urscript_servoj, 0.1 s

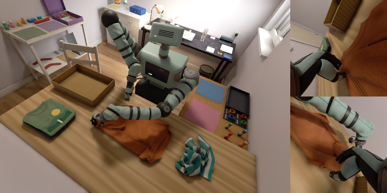R joints 155 46 -126 144 79 -54 140, 364 -65 93, 0 0 -100, 98 18 0, 35, tips 12 16 104, 18 63 105, 3 64 105. L joints 86 10 -49 53 93 -71 -23, 607 -130 19, 27 0 -96, -4 100 -1, 18, tips 13 -24 104, 18 -55 105, 3 -54 105. Torso joints 205. Base. Camera 873 245 794, -62 -24 -75, -49 86 12
servoj([2.7018, 0.8048, -2.2027, 2.5171, 1.3765, -0.9483, 2.4403]) # right
rq_move(144) # right
set_thumb([0.012, 0.016, 0.104]) # right
set_index([0.018, 0.063, 0.105]) # right
set_middle([0.003, 0.064, 0.105]) # right
servoj([1.4967, 0.1754, -0.8541, 0.9272, 1.6167, -1.2410, -0.3967]) # left
rq_move(197) # left
set_thumb([0.013, -0.024, 0.104]) # left
set_index([0.018, -0.055, 0.105]) # left
set_middle([0.003, -0.054, 0.105]) # left
set_torso([0.205])
set_base([0.000, 0.000, 0.0000])

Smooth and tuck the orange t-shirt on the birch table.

set_thumb([0.012, 0.015, 0.104]) # right
servoj([1.4986, 0.1663, -0.8549, 0.9147, 1.6126, -1.2350, -0.4028]) # left
rq_move(171) # left
set_thumb([0.013, -0.018, 0.104]) # left
set_index([0.018, -0.061, 0.105]) # left
set_middle([0.003, -0.061, 0.105]) # left
